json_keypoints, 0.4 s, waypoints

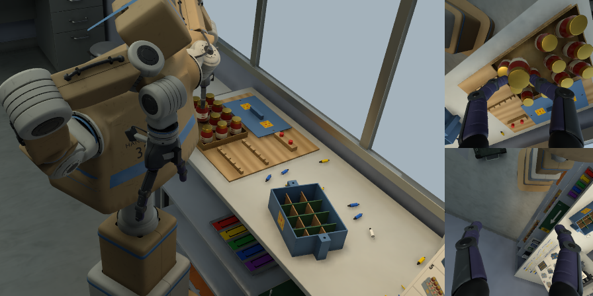R 264 -222 510, 0 0 -100, 0 100 0, 126, tips 0 -74 146, 0 74 147. L -161 600 176, -1 0 -100, -55 84 1, 34, tips 0 25 145, 0 -25 146. Base. Camera 741 -852 1222, -39 71 -59, 85 53 7
{"right": {"points": [264.2, -221.9, 630.3, 264.0, -295.1, 510.4, 264.3, -149.0, 510.2], "thumb": [0.0, -74.4, 146.1], "index": [0.0, 73.6, 146.7]}, "left": {"points": [-160.6, 599.8, 295.9, -176.2, 622.9, 176.1, -146.7, 577.8, 175.7], "thumb": [0.0, 25.5, 145.4], "index": [0.0, -25.0, 146.1]}, "base": [0.0, 0.0, 0.000]}

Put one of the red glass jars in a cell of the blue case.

{"right": {"points": [265.6, -221.4, 630.3, 265.2, -294.4, 510.2, 265.5, -148.3, 510.3]}, "left": {"points": [-15.5, 565.9, 308.5, -25.0, 585.1, 188.8, -8.7, 549.8, 188.2], "thumb": [0.0, 9.1, 139.8], "index": [0.0, -0.3, 137.3]}, "base": [0.1, -0.1, 0.000]}
